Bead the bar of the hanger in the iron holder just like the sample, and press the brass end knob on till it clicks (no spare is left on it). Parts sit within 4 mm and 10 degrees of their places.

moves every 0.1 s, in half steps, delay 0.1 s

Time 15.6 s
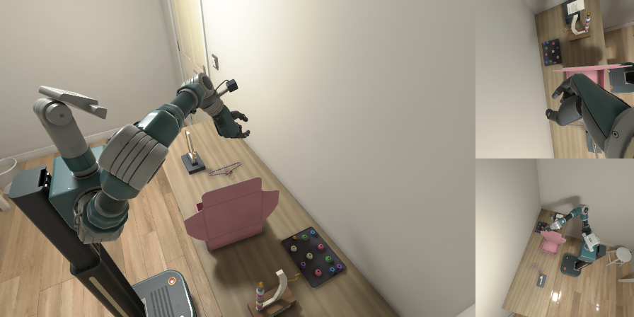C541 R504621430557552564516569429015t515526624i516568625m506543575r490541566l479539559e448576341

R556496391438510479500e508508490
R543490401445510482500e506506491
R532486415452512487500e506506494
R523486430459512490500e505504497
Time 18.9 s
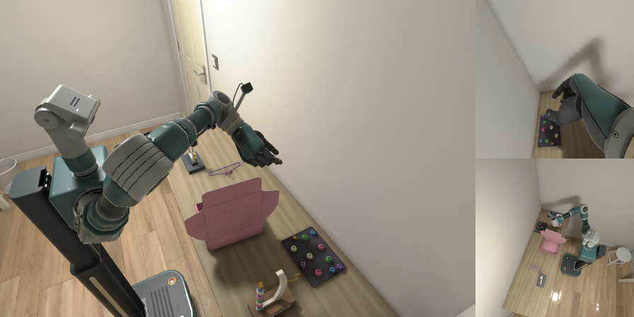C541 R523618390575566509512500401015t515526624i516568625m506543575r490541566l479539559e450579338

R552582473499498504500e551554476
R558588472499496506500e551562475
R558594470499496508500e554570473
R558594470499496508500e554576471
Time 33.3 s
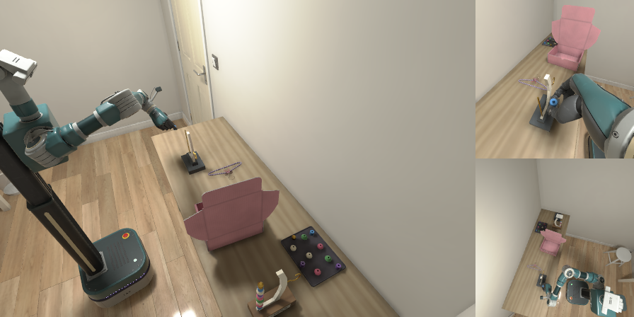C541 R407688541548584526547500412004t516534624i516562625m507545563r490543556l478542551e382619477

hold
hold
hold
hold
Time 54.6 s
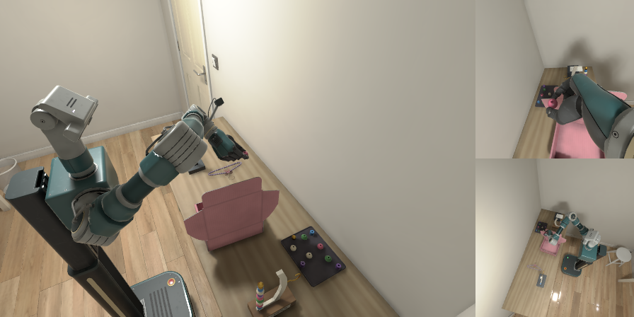C541 R499649431567571521530500405009t516530624i516563625m507545563r490543556l478542551e462592369

B499502501
B497508502
B494516504
R493498505500500500500 B491526506
B487535508
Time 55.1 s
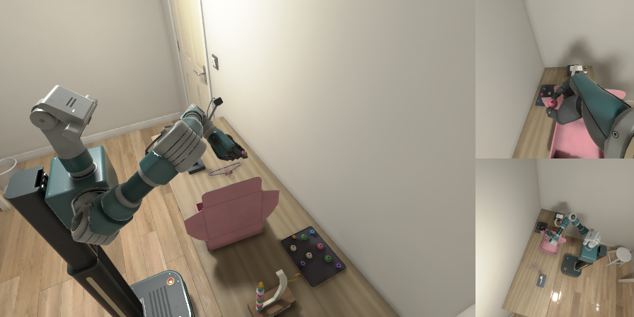C541 R498649433567571522530501405009t516530624i516563625m507545563r490543556l478542551e460592371

B484543510
B482550512
B480555514
B477561515
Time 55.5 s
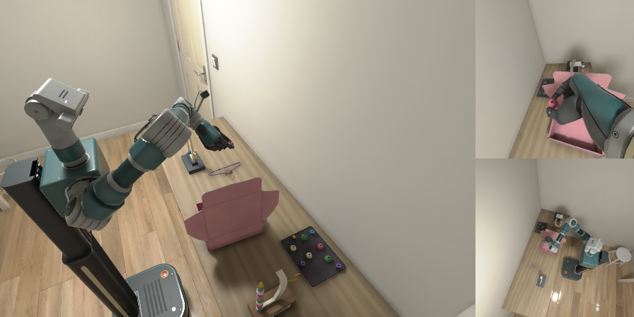C541 R483649449566571524533500406009t516530624i516563625m507545563r490543556l478542551e448591386

B475565516
B474569516
B474570517
B473571517
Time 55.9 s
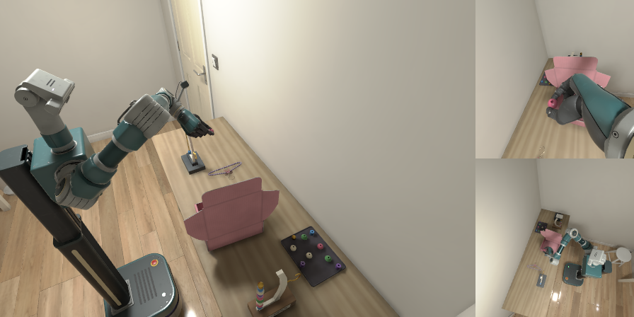C541 R461649473565571526537500407009t516530624i516563625m507545563r490543556l478542551e429591409

B473571518
B474570517
B475567516
B476563515
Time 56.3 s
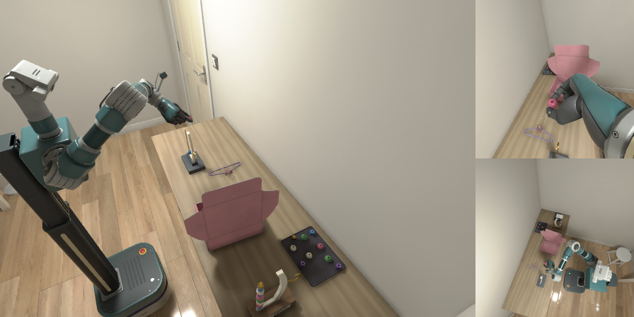C541 R435649499564571530541500409009t516530624i516563625m507545563r490543556l478542551e406592433

B478558514
B480553513
B483546511
B486539510
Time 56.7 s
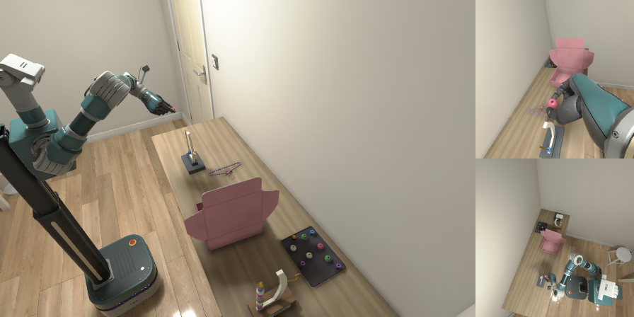C541 R412649520563571532545500411009t516530624i516563625m507545563r490543556l478542551e386592452

B489530508
B492522505
B495513503
hold
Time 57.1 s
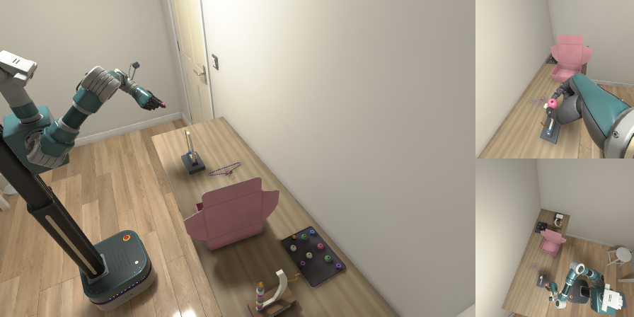C541 R399649531562571533547500412009t516530624i516563625m507545563r490543556l478542551e374592462

hold
hold
hold
hold
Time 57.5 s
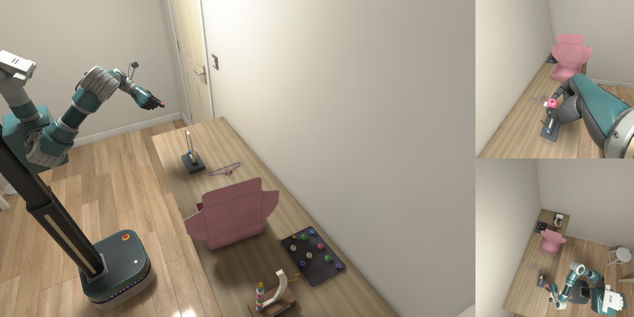C541 R399649531562571534547501412009t516530624i516563625m507545563r490543556l478542551e373592463

hold
hold
hold
hold
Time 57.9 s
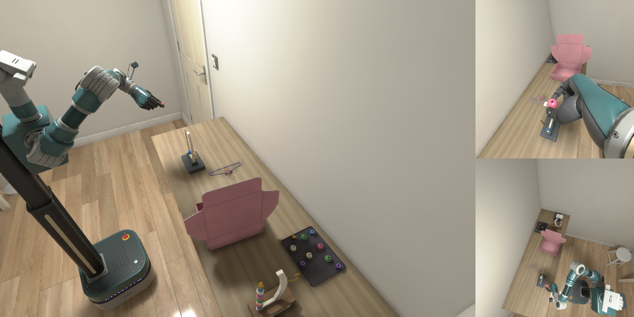C541 R398649531562571534547501412009t516530624i516563625m507545563r490543556l478542551e373592463

R503524503
R508552507
R517580512
R520592516
R521600514
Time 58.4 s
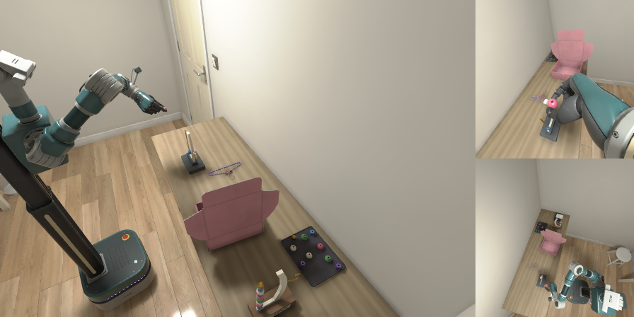C541 R400658533562571534547501412009t516530624i516563625m507545563r490543556l478542551e375596466

R519598513
R519594513
R517586511499500497500
R514570509
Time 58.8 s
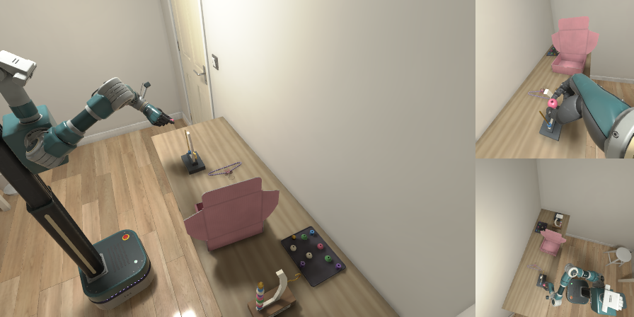C541 R405677536562571533547500412009t516530624i516563625m507545563r490543556l478542551e379607473

R508550507
R503526503e509526505
hold
hold
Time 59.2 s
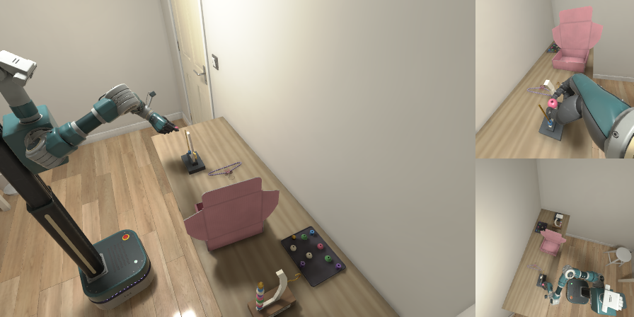C541 R408689537563571533547500412009t516530624i516563625m507545563r490543556l478542551e381615477

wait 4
R498498499
hold
hold
hold
R510500508
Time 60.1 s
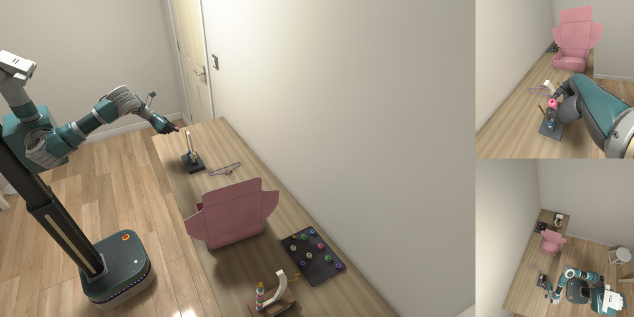C541 R408688537563571533547500412009t516530624i516563625m507545563r490543556l478542551e381615476

R522502516
R530502522e508524503
R529502521500498500500e513532498
R525502518e511528500
